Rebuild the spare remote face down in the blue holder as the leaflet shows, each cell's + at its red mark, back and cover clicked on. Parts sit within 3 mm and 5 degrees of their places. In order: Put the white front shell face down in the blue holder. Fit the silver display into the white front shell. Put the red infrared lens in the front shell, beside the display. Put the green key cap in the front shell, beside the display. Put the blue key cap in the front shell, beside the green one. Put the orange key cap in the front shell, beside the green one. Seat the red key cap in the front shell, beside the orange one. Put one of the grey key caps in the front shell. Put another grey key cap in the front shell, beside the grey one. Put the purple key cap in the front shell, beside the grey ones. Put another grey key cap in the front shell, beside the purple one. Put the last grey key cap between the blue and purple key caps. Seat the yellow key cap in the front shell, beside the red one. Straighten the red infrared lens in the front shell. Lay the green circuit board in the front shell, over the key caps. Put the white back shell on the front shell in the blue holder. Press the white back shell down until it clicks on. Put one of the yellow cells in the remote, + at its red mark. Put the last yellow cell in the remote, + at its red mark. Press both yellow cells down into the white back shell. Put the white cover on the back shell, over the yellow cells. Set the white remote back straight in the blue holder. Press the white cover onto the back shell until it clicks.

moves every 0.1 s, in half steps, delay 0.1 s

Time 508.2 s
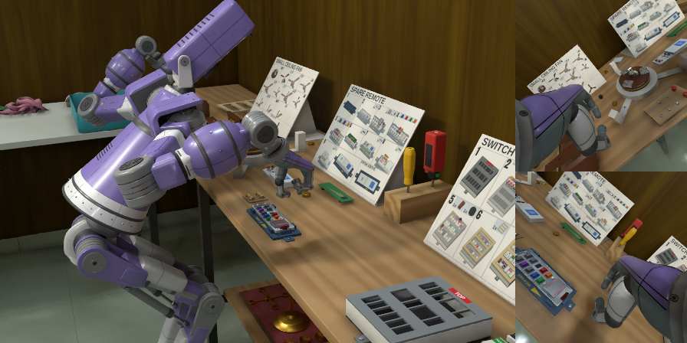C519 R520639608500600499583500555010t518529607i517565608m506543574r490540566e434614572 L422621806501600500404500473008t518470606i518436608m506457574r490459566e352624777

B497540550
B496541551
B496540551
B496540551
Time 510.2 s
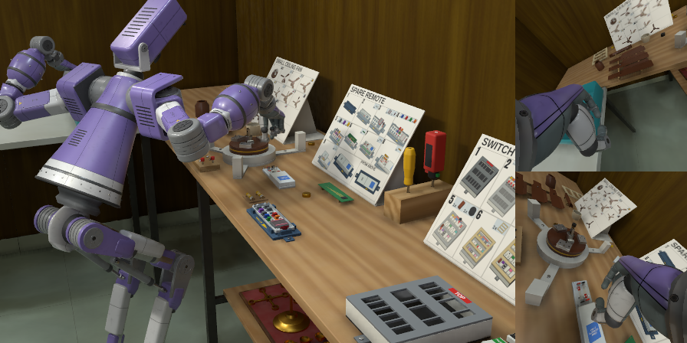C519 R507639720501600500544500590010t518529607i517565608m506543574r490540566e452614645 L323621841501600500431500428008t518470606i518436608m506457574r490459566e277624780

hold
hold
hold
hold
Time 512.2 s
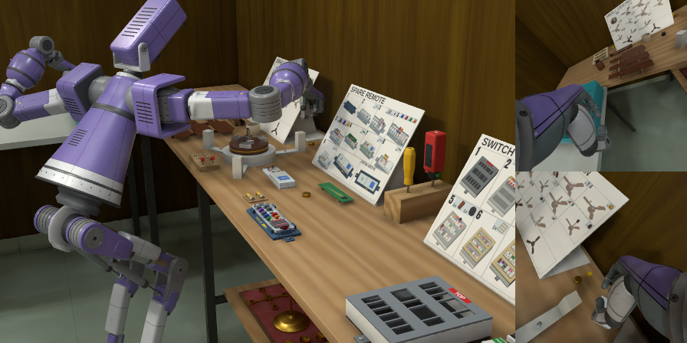C519 R547640792499600499566501575010t518529607i517565608m506543574r490540566e505604704 L323621841500600500431500428008t518470606i518436608m506457574r490459566e277624780

R514500522
hold
R500500500
hold
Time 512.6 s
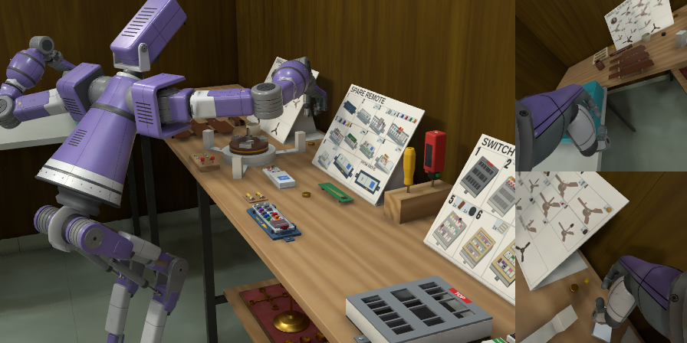C519 R549640795500600500567501574010t518529607i517565608m506543574r490540566e506604707 L323621841501600500431500428008t518470606i518436608m506457574r490459566e277624780

R501500501
R506506500
R511512504500500497500
R519524507
R525532513
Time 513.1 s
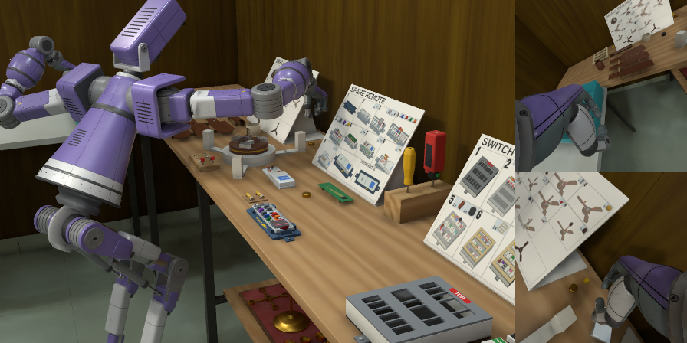C519 R551642795501600500567500574010t518529607i517565608m506543574r490540566e506605709 L323621841501600500431500428008t518470606i518436608m506457574r490459566e277624780

R526540517
R526540523
R522542531
R520540538
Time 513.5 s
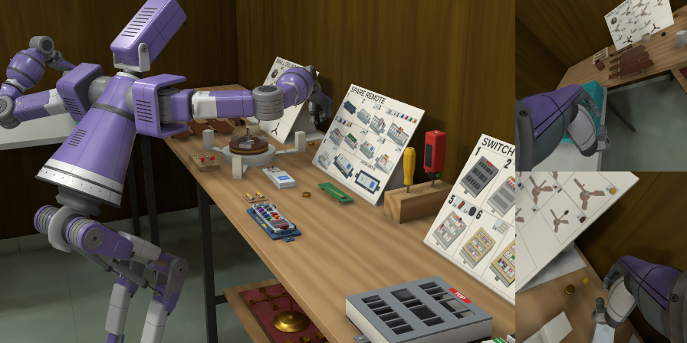C519 R556650799500600500567500574010t518529607i517565608m506543574r490540566e507607715 L323621841501600500431500428008t518470606i518436608m506457574r490459566e277624780

R519540539
R517538538
R517536538
R516532534
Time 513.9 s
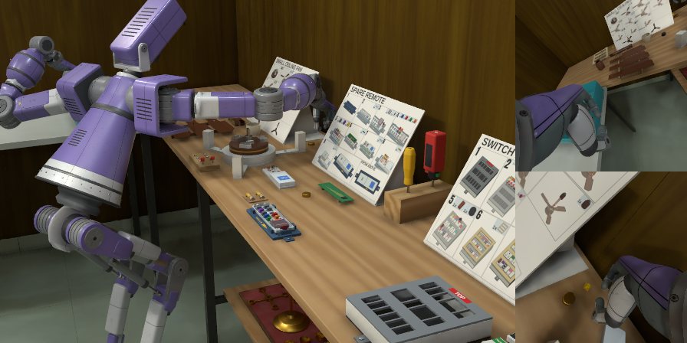C519 R560658807500600500567500574010t518529607i517565608m506543574r490540566e507611725 L323621841501600500431500428008t518470606i518436608m506457574r490459566e277624780

R511524525
R507516517
hold
hold
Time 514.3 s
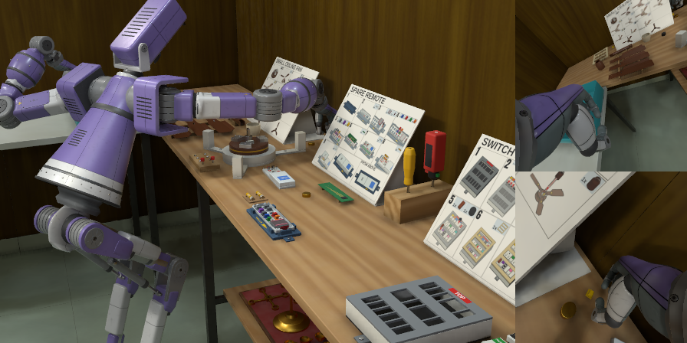C519 R562662812501600500567500574010t518529607i517565608m506543574r490540566e506613731 L323621841501600500431500428008t518470606i518436608m506457574r490459566e277624780

R500500500
hold
R500502500500502500500
R501512507501506501500
R502524514501510501500
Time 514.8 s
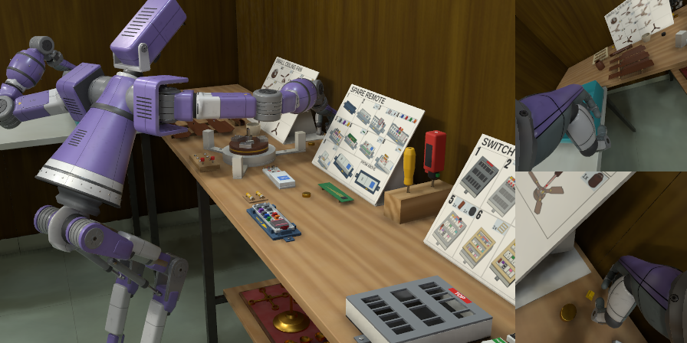C519 R562663812500600500569500573010t518529607i517565608m506543574r490540566e506613731 L323621841501600500431500428008t518470606i518436608m506457574r490459566e277624780

R502532514500508500500e496506520
R501532510500506500500
R500528506500504500500
R501520501
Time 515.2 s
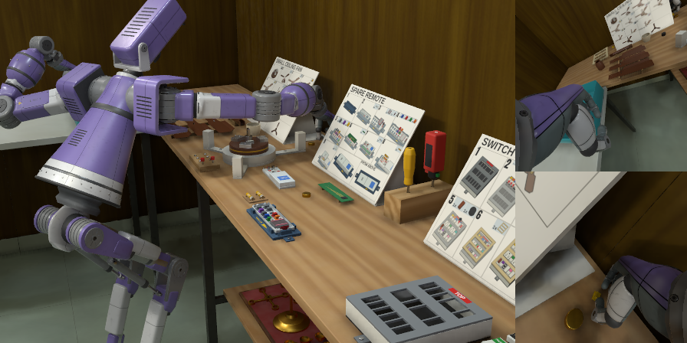C519 R562670815500600500572500569010t518529607i517565608m506543574r490540566e505615735 L323621841501600500431500428008t518470606i518436608m506457574r490459566e277624780

R501510501
hold
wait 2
Rt500505500i501494500
hold
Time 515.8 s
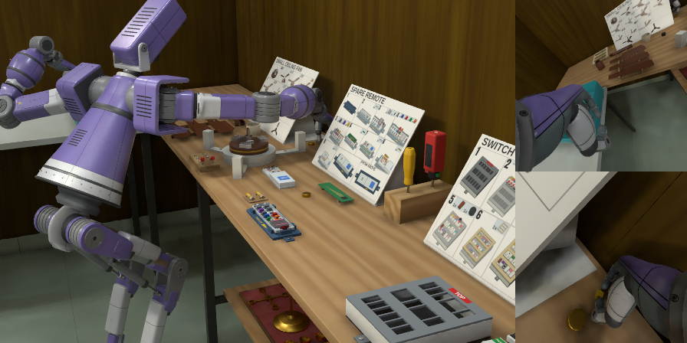C519 R562671815500600500572500569010t518529607i517565608m506543574r490540566e505615735 L323621841501600500431500428008t518470606i518436608m506457574r490459566e277624780

Ri501494500
Ri501494500
Ri500499500
Rt500499498i500498498m500500499r500500499
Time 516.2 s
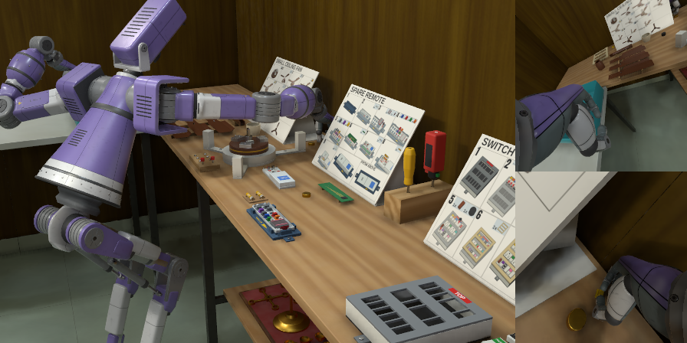C519 R562671815500600500572500569002t518533607i519558609m506543574r490540566e505615735 L323621841501600500431500428008t518470606i518436608m506457574r490459566e277624780

Rt501503497i501496497m500500497r500500497
Rt501506496i501493496
Ri501495497m500500497r500500497
Rt500507498i501493497m500500497r500500497
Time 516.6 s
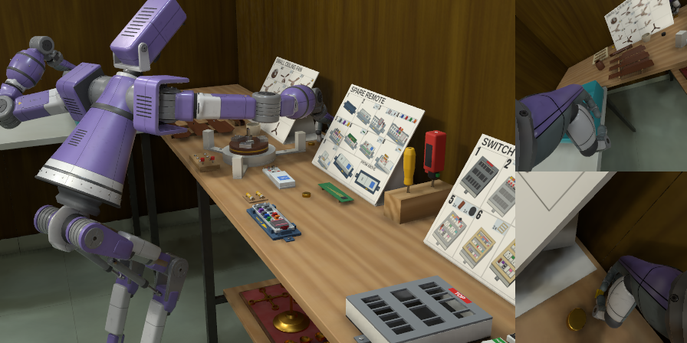C519 R562671815500600500572500569001t518534605i519557607m506544571r490540563e505615735 L323621841501600500431500428008t518470606i518436608m506457574r490459566e277624780

Ri501492497m500500497
Rt500507497m500500497r500500497
Rm500500497
Rm500500497r500501497
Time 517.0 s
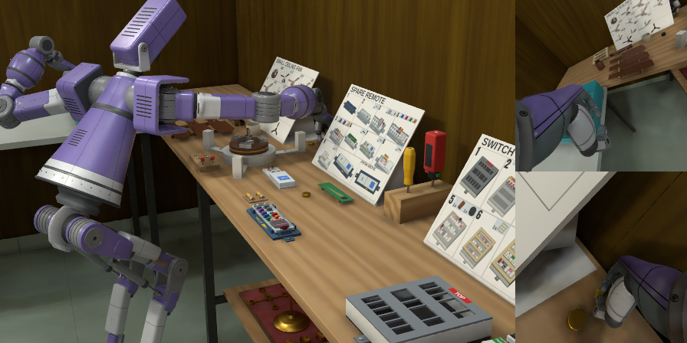C519 R562671815500600500572500569001t518534606i518557608m506544568r490540560e505615735 L323621841501600500431500428008t518470606i518436608m506457574r490459566e277624780

R500498500
R499492499m500500497r500501498
R499482499
R499472496i502492495m500501498r500501499
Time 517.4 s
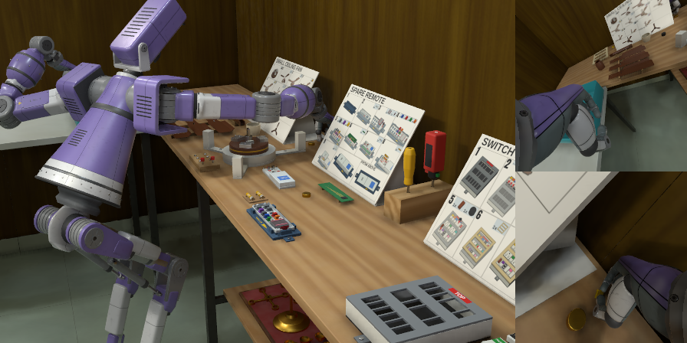C519 R562670815500600500572500569001t518534606i518557608m506544564r490541557e505615734 L323621841501600500431500428008t518470606i518436608m506457574r490459566e277624780

R496464490
R493458483
R487454474
R485454468
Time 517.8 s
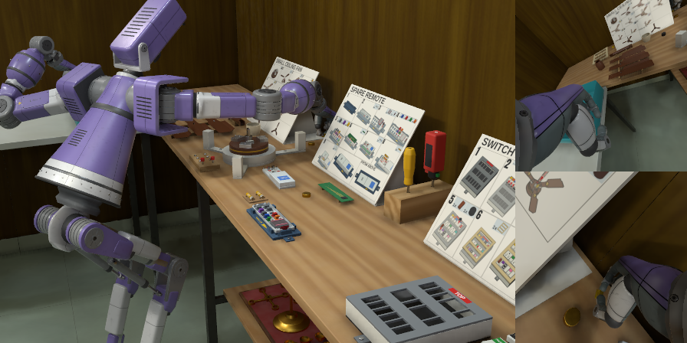C519 R561662812500600500572500569001t518534606i519557608m506545563r490542556e506611729 L323621841501600500431500428008t518470606i518436608m506457574r490459566e277624780

R484454461
R483458459
R484458458e500478449
R488456460
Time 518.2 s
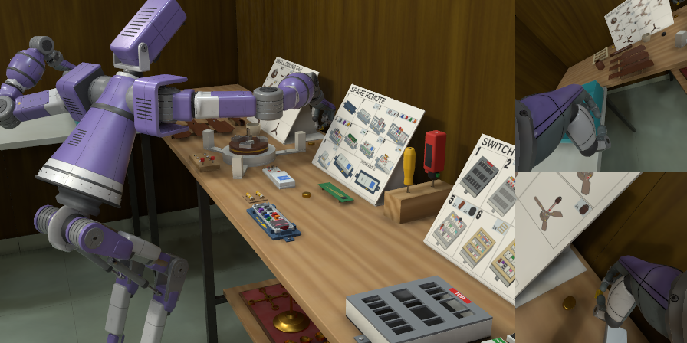C519 R558653804501600500572499569001t518534606i519557608m506545563r490542556e507608718 L323621841501600500431500428008t518470606i518436608m506457574r490459566e277624780

R494456460
R498454464
R502450469
R497454473
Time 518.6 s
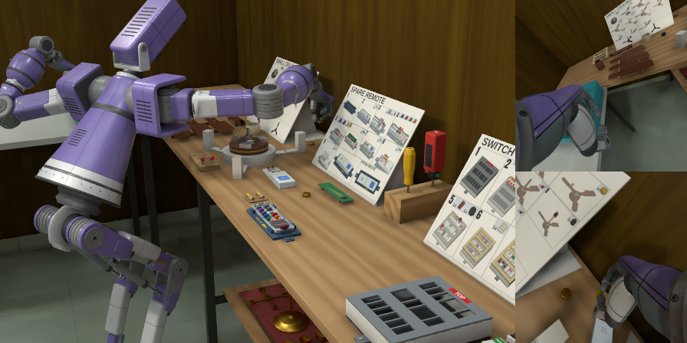C519 R556644796500600500572499569001t518534606i519557608m506545563r490542556e506604712 L323621841501600500431500428008t518470606i518436608m506457574r490459566e277624780

R487462474497498500500
R471478470493496495500
R454494463492492491500
R438510456492490491500
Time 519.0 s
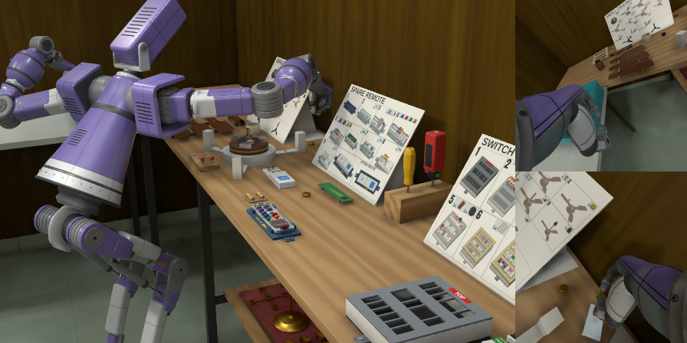C519 R553637790503600498571500571001t518534606i519557608m506545563r490542556e505603704 L323621841501600500431500428008t518470606i518436608m506457574r490459566e277624780

R424524447489490491500
R423530446488490489500
R431530452489490491500
R447524464492492494500
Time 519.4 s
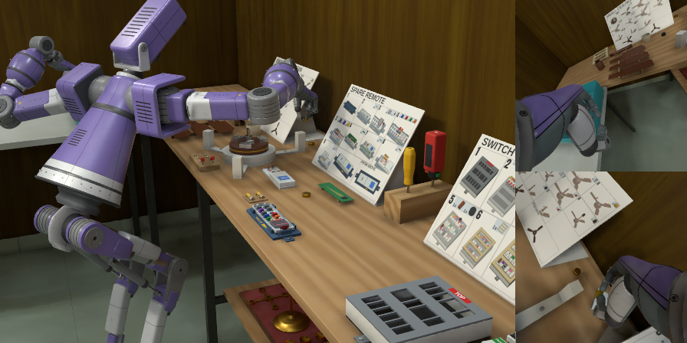C519 R538641780512599491565499576001t518534606i519557608m506545563r490542556e501605691 L323621841501600500431500428008t518470606i518436608m506457574r490459566e277624780

R465516475495494497500
R480510486496496498500
hold
R497502500
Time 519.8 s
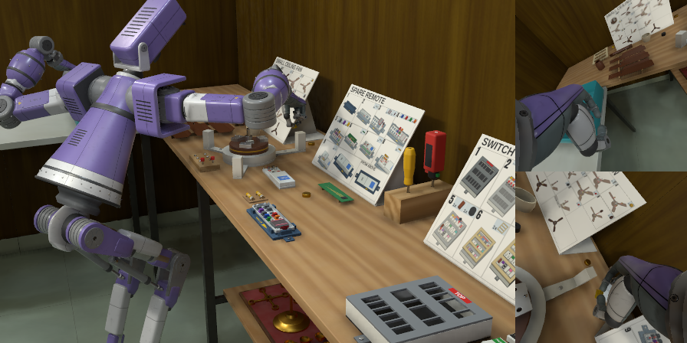C519 R531644775515598488562500578001t518534606i519557608m506545563r490542556e500606687 L323621841501600500431500428008t518470606i518436608m506457574r490459566e277624780

hold
hold
Rt502507497r500501499 B498499497
B491495486
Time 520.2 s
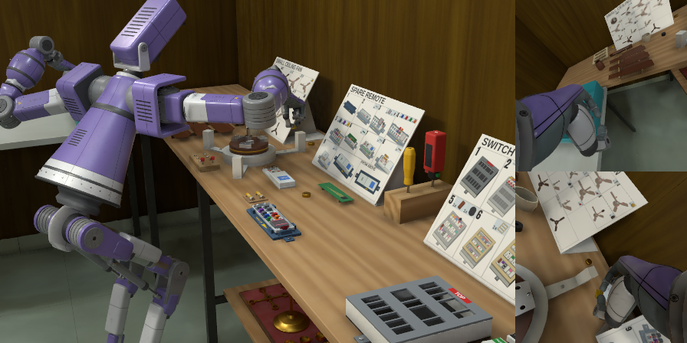C519 R531645775515598488563500578001t518534606i519557608m506545563r490543556e500606687 L323621841501600500430500428008t518470606i518436608m506457574r490459566e277624780

B481490472
B471486457
B462482444
B455480433
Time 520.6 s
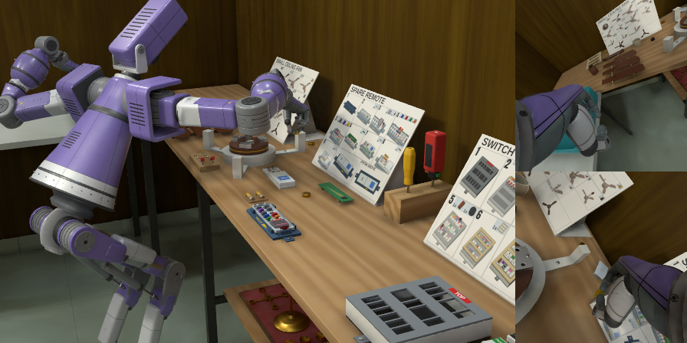C519 R532645746513598486571500570002t519534606i519556608m506545563r490543556e491606662 L333621835500600500423500436008t518470606i518436608m506457574r490459566e280624780

B451478427
B449477425
B448477423
B450478425
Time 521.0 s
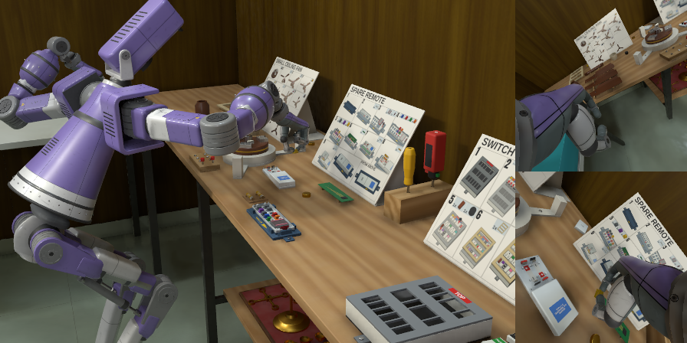C519 R525645690510598484584500554002t519534606i519556608m506545563r490543556e466606617 L349621820500600500411500455008t518470606i518436608m506457574r490459566e286624777

B456480434
B462483444
B470486454
B479490468
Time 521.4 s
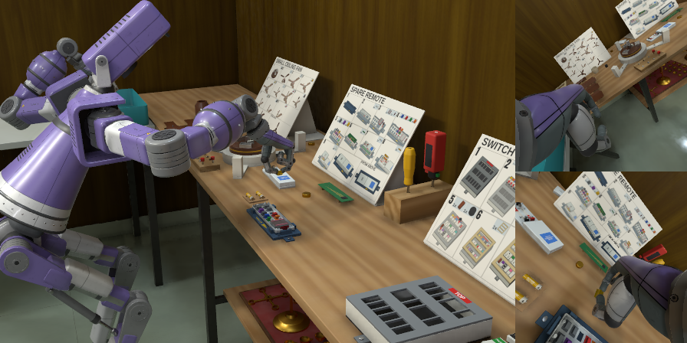C519 R510645648507598483592500538002t519534606i519556608m506545563r490543556e440606586 L359621806500600500405500470008t518470606i518436608m506457574r490459566e290624775

R501500501 B490495485
hold
hold
hold
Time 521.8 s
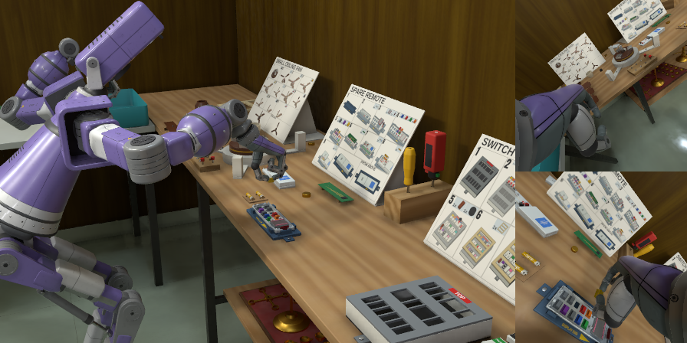C519 R507645642507598482593500536002t519534606i519556608m506545563r490543556e435606582 L360621804500600500404500473008t518470606i518436608m506457574r490459566e290624775

hold
hold
hold
R500518500
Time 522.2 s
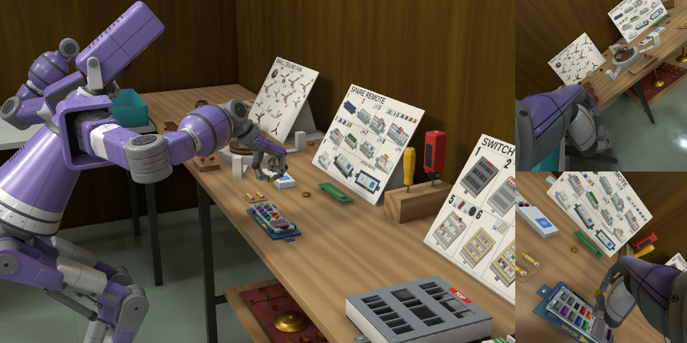C519 R507645642507598482593500536002t519534606i519556608m506545563r490543556e436606582 L360621804500600500404500473008t518470606i518436608m506457574r490459566e290624775

R500540497
R500566494
R498578494500502500500
R498570494
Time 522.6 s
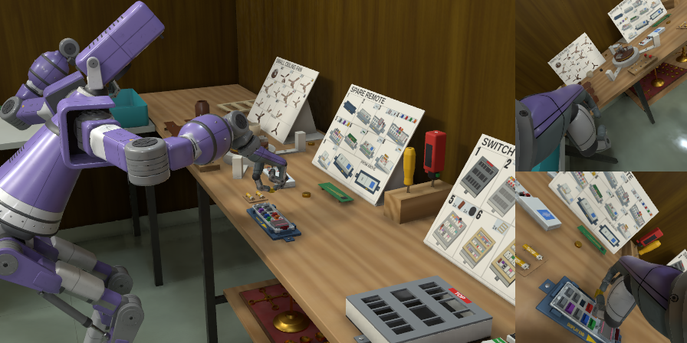C519 R507656641506598482593500536002t519534606i519556608m506545563r490543556e435608581 L360621804500600500404500473008t518470606i518436608m506457574r490459566e290624774

R499554496
R500528497
hold
R500500500
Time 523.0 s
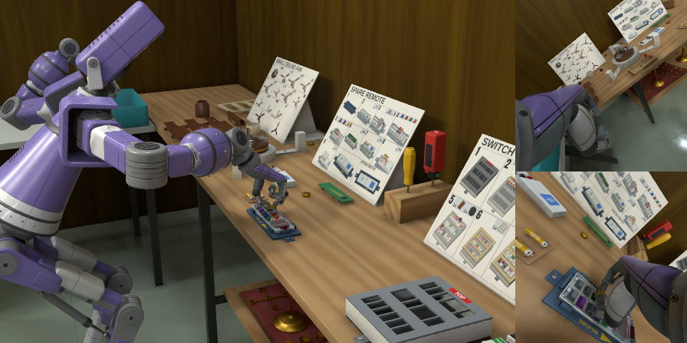C519 R507663641506598482594500535002t519534606i519556608m506545563r490543556e434609581 L360621804500600500404500473008t518470606i518436608m506457574r490459566e290624774

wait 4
R501500501
hold
hold
hold
R501504499500498500500
R503510497500494500500
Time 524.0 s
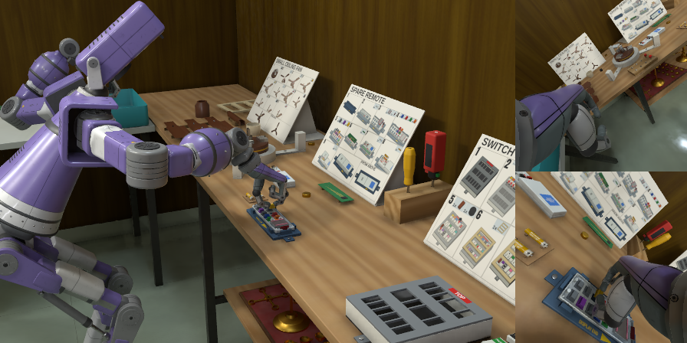C519 R507664641506598482594500535002t519534606i519556608m506545563r490543556e434610581 L360621804500600500404500473008t518470606i518436608m506457574r490459566e290624774

R503514497
R501514499
R500512500
R497508500
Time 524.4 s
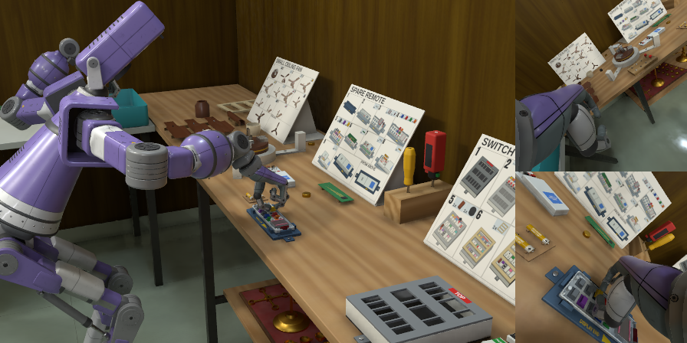C519 R507666640507598482593500538002t519534606i519556608m506545563r490543556e434610581 L360621804500600500404500473008t518470606i518436608m506457574r490459566e290624774

hold
R496504498
hold
R497504500
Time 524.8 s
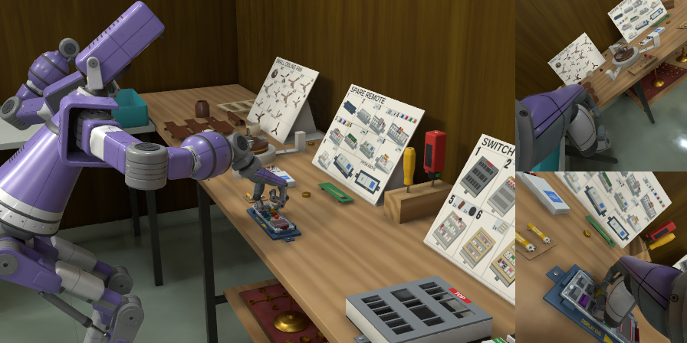C519 R507666640507598483593500538002t519534606i519556608m506545563r490543556e434610581 L360621804500600500404500473008t518470606i518436608m506457574r490459566e290624774

R499504501
R498504504503500500500
R498504504505500503500
R498504504508500503500
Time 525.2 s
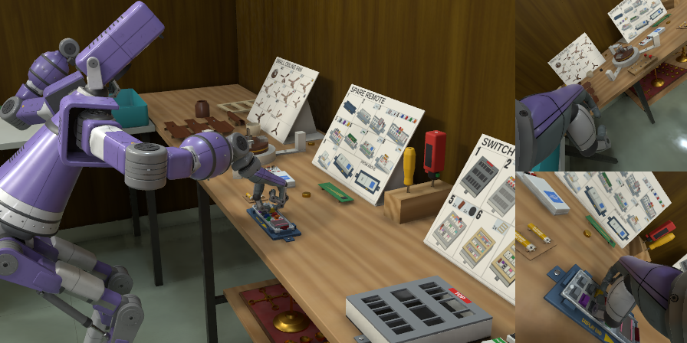C519 R507666641507598484593499538002t519534606i519556608m506545563r490543556e434610581 L360621804500600500404500473008t518470606i518436608m506457574r490459566e290624774

R499506501510500505500
R500504500510500505500
hold
R500504500
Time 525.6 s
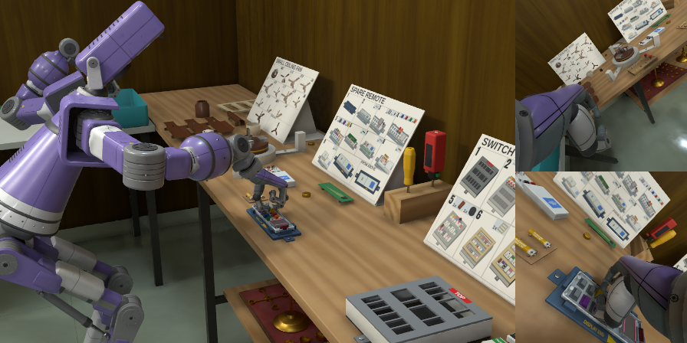C519 R507667641504599490593500537002t519534606i519556608m506545563r490543556e433610580 L360621804500600500404500473008t518470606i518436608m506457574r490459566e290624774

hold
Rt500507497
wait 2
Rt500505498i501494497
Rt500502499i500498499
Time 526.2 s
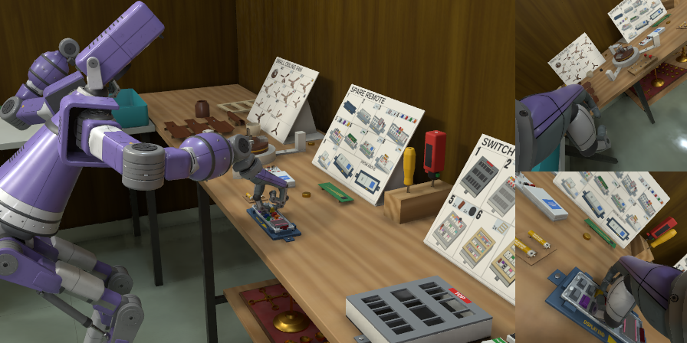C519 R507667641504599490593499537002t519534606i519556608m506545563r490543556e433610580 L360621804500600500404500473008t518470606i518436608m506457574r490459566e290624774

Rt500499500i500501500
Rt500498500
Rt500497500i500502500
Rt500497500i500503500
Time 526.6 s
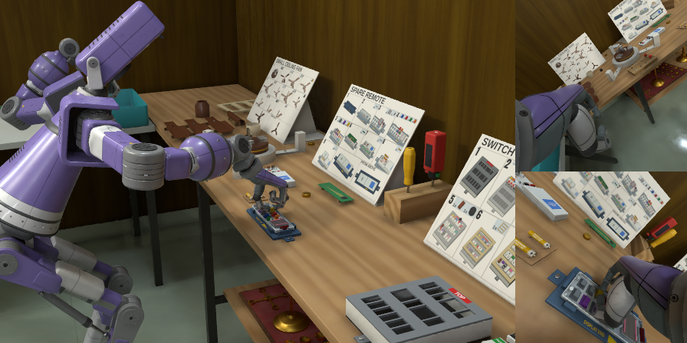C519 R507667641504599490593500537003t519533606i519557608m506545563r490543556e433610580 L360621804500600500404500473008t518470606i518436608m506457574r490459566e290624774

Rt500496500i499504500
Rt500496501
Ri499503501
Rt500497502i500502501
